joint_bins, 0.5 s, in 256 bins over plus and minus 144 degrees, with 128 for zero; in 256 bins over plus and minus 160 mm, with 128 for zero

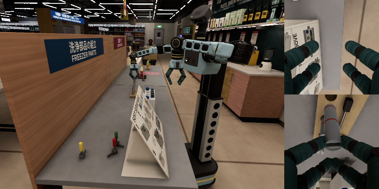R joints 80 75 -93 80 -66 75 3, 474 -406 984, 2 41 -91, -100 6 0, 11, tips 18 -12 129, 19 16 130, -19 5 130, -19 -5 130. L joints 112 76 -100 125 -79 96 -148, 379 281 1122, 0 0 -100, -95 31 0, 35, tips 19 26 131, 19 -25 131, -19 -25 131, -19 25 131. Torso joints 783. Base. Camera 806 1121 1375, -25 -91 -34, -97 26 2

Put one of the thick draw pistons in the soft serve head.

135 127 131 144 126 130 152 0 128 128 128 128 128 128 128 128 128 128 128 128 128 128 128 128 128 128 128 79 128 128 128 128 128 128 128 128 128 128 128 128 127 128 128 128
